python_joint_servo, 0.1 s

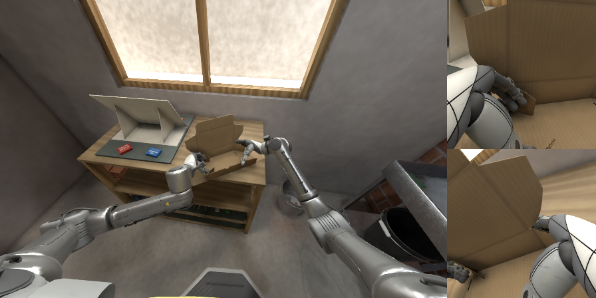R joints 30 17 -17 88 70 -63 37, 668 -22 833, -32 84 -44, 95 27 -18, 104, tips 6 -37 117, 25 132 121, 7 133 122, -11 136 116. L joints 24 42 -58 120 -10 -69 121, 596 118 820, 39 -50 -77, -85 -51 -9, 62, tips 12 -12 134, 25 -89 135, 6 -90 135, -12 -91 132. Torso joints 694. Base. Head 3 45. Camera 134 5 1395, 71 4 -71, 6 -100 0
right.servo_j([0.531, 0.301, -0.298, 1.542, 1.216, -1.106, 0.644])
right.gripper.move(0.104)
right.move_thumb(0.006, -0.037, 0.117)
right.move_index(0.025, 0.132, 0.121)
right.move_middle(0.007, 0.133, 0.122)
right.move_ring(-0.011, 0.136, 0.116)
left.servo_j([0.424, 0.726, -1.018, 2.087, -0.175, -1.208, 2.112])
left.gripper.move(0.062)
left.move_thumb(0.012, -0.012, 0.134)
left.move_index(0.025, -0.089, 0.135)
left.move_middle(0.006, -0.090, 0.135)
left.move_ring(-0.012, -0.091, 0.132)
torso.move(0.694)
base.move(0.000, 0.000, 0.000)
head.move(0.058, 0.781)

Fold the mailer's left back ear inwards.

right.servo_j([0.519, 0.293, -0.295, 1.536, 1.221, -1.085, 0.613])
right.move_thumb(0.006, -0.026, 0.124)
right.move_index(0.025, 0.129, 0.123)
right.move_middle(0.007, 0.131, 0.122)
right.move_ring(-0.011, 0.134, 0.117)
left.servo_j([0.414, 0.744, -1.010, 2.098, -0.164, -1.191, 2.109])
left.gripper.move(0.063)
left.move_thumb(0.013, -0.011, 0.134)
left.move_index(0.025, -0.090, 0.135)
left.move_middle(0.006, -0.091, 0.135)
